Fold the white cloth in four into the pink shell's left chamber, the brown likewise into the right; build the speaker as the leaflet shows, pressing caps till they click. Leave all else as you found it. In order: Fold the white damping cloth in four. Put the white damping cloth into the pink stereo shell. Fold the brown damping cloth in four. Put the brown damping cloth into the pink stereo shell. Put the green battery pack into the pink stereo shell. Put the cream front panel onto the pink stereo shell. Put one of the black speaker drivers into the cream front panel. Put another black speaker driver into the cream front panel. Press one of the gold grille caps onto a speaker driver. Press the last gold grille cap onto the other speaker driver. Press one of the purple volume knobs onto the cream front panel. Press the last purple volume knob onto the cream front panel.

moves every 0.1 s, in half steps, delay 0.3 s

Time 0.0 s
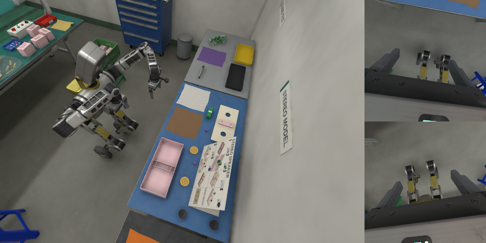C557 R418730408500600500463500407110e371688354 L467741465500600500463500407110e444699532

hold
R500496500 L500498500
R500488500e500488500 L500488500e500488500
R500478500e500476500 L500476500e500476500
R500468500e500466500 L500468500e500466500
R500460500e500462500 L500460500e500462500
R500450500e501458502 L500450500e499458498
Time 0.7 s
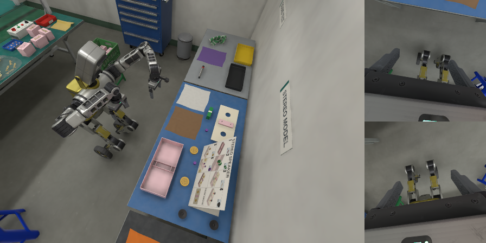C557 R418728408500600500463500407110e371687354 L467739465500600500463500407110e444698532

R500452500e501458502 L500452500e499458498
R500458500e500458500 L500458500e500458500
R500458500e500458500 L500458500e500458500
R500458500e500458500 L500458500e500458500
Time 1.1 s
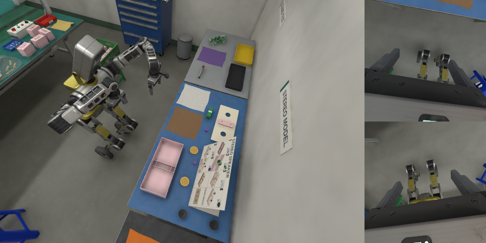C557 R418719408500600500463500407110e371679354 L467729465500600500463500407110e444690532

R500458500e500458500 L500458500e500458500
R500458500e500458500 L500458500e500458500
R500462500e500460500 L500462500e500460500
R500462500e500460500 L500462500e500460500
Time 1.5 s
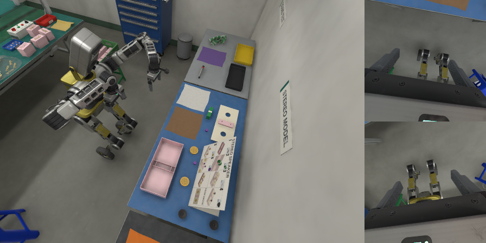C557 R418709408500600500463500407110e371669354 L467720465500600500463500407110e444680532

R500460500e500460500 L500460500e500460500
R500460500e500460500 L500460500e500460500
R500462500e500460500 L500462500e500460500
R500460500e500460500 L500460500e500460500
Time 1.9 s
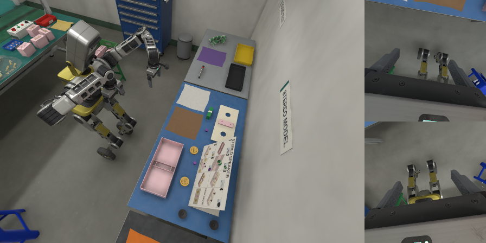C557 R418700408500600500463500407110e371660354 L467711465500600500463500407110e444671532

R500460500e500460500 L500460500e500460500
R500462500e500460500 L500462500e500460500
R500462500e500460500 L500462500e500460500
R500464500e499462498 L500464500e500462500
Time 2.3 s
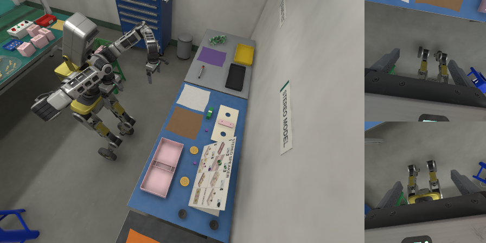C557 R418691408500600500463500407110e371651354 L467702465500600500463500407110e444662532

R500472500e501464497 L500472500e503466501
R500484500e501476497 L500484500e503478501
hold
hold
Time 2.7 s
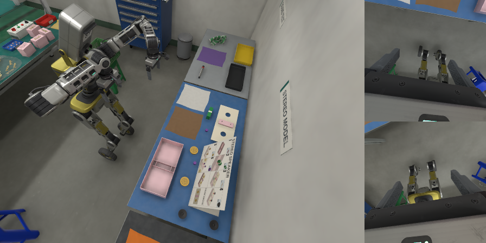C557 R418683408500600500463500407110e371642354 L467694465500600500463500407110e444653532

hold
hold
hold
B501500502
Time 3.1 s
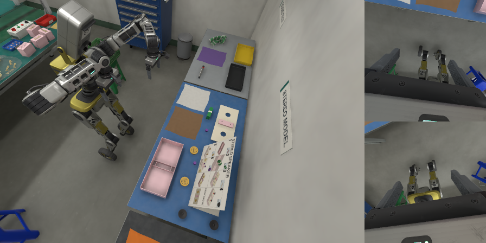C557 R418682408500600500463500407110e371639354 L467693465500600500463500407110e444651532

B508500509
B519500522
L504502501 B531501536
R506502500 B541502548
B550503557
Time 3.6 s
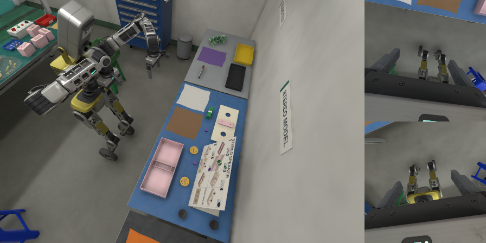C557 R420682408500600500465500406110e374639354 L468692467500600500465500406110e444651533

L501500502 B556503565
R503500501 B560504570
L501500502 B562504573
B561504572
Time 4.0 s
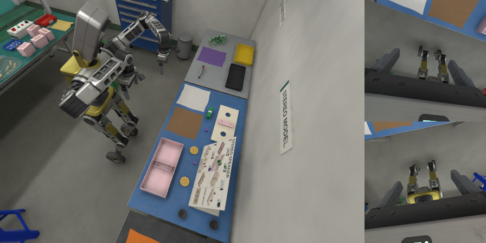C557 R447682414500600500480500402110e405639353 L485693479500600500480500402110e450651540

B558504569
B553504563
B547503555
B538502545
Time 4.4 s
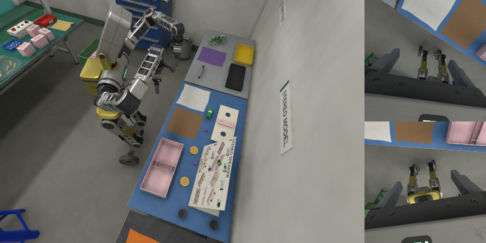C557 R477682427500600500499500400110e454639360 L502693498500600500499500400110e456651553

B527501533
L497498499 B516500519
L497498497 B507500507
B509500500
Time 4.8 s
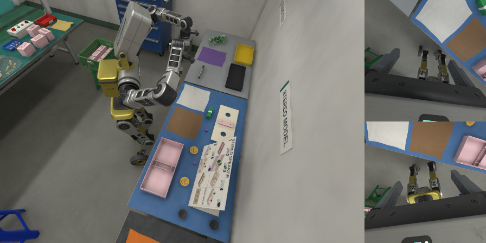C557 R504682445500600500518500402110e490639373 L514693520500600500518500402110e459651564

R499500498 B518500499
L506502500 B521500500
B513500501
B512499503
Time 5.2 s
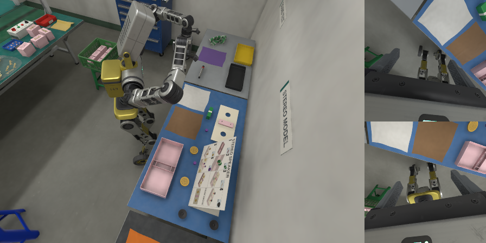C557 R507681447500600500520500402110e498639377 L517692522501600500520500402110e460651566

B522500507
B533500510
B534500510
B523500506
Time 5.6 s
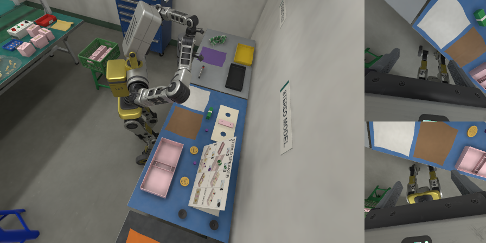C557 R514681449501600500521500402110e505639378 L524692524501600500521500402110e467651567

hold
R490496497
L496498499
hold
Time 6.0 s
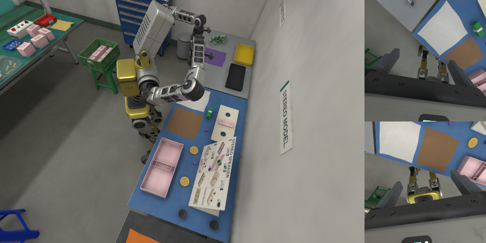C557 R528682454500600500523500403110e520639383 L536693529500600500523500403110e477651571

hold
hold
hold
hold
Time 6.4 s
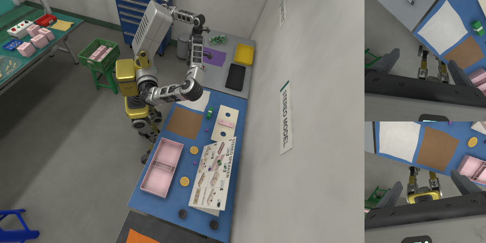C557 R527682454500600500523500403110e519639383 L534693529500600500523500403110e477651571

R506522481500512500496 L506520498500514500496
R513546459501524497491 L509540497500530500492
R518560444501532497500 L513548495500536500500
R519566442499534496496 L514546497500536500495
R517568443499536496500e486532445 L512548498500536500500
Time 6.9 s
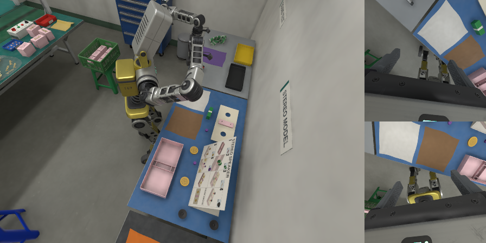C557 R527684452500600500519500402110e519640381 L534694529500600500519500402106e477651571

R516570443499536498495e483532447 L512548498500536500496
R516572450499536498500 L511548496500536500500
R513576459499536496495 L511548496500536500496
R510580469499536496500 L512548498500534500500e513518500
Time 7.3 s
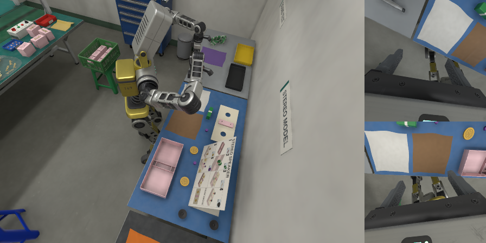C557 R531698440503600500493500400097e518648369 L537705528500600500491500400097e480657572

R507582478499536498496 L512546498499534498495e512514498
R504586488500536500500 L514546497499536498500
R501590496500536500496 L513548495500536500496
R499594504499536498500e527526516 L512548498500536500500
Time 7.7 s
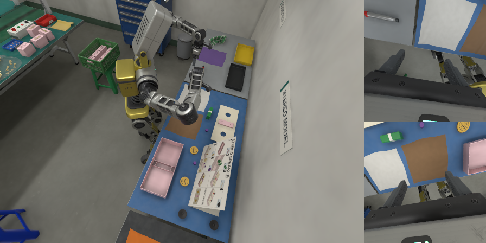C557 R534713431504600498469500405087e516656361 L540715527499600500467500406089e483662572

R498596511499536498496e533522526 L512548498500536500496
R496598518500536500500e539526537 L512548498500534500500
R496598523503536501496e541538543 L512548498500534500496
R496592529502538499500e541558536 L512546498500536500500
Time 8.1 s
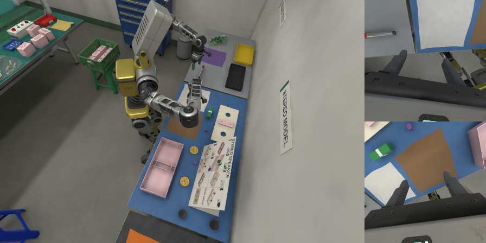C557 R535733429504600497444500417079e521662362 L542725527500600500442500418080e486667572

R497584533502538499496 L511546496499536498495
R497574537503536501500 L513548495499536498500
R498564541502536499496 L514548497500536500496
R502552546502536499500 L512548498500534500500
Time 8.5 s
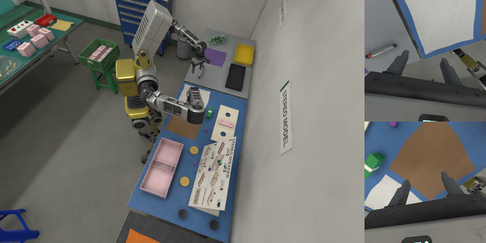C557 R534757434503600496421500439071e530671371 L545737526499600500420499440072e490672570

R504544547503536501496 L512548498500534500496
R506532553503536501500 L511546496499536498500e515520488
R508522557502536499495 L511546496501536497495e513520489
R507510561502536499500 L512548498502536499500e514520486
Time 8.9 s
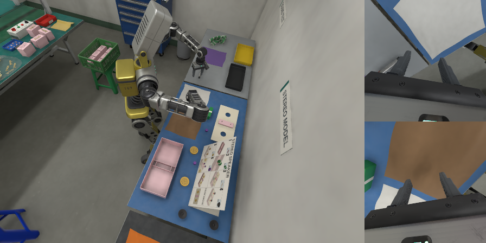C557 R533772443501600496407500463063e537681382 L548748525499600500407499464063e493678569

R511500564502536499496 L512548498500536500496
R513492565502536499500 L512546498500534500500
R512490568502536499496 L511550496500534500496
R513494570504536499500 L513554495500536500500
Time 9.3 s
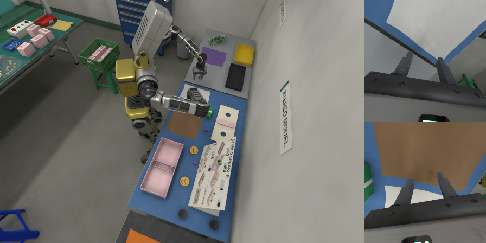C557 R535777456500600497400500491054e540687394 L551759524500600500400500491054e496683566

R514502567504534499500 L514558497499534498500
R510522552502526499500e497518546 L508564499499526498500
R506540534502518499500e495524540 L506562498500518500500
R504530516 L504538499
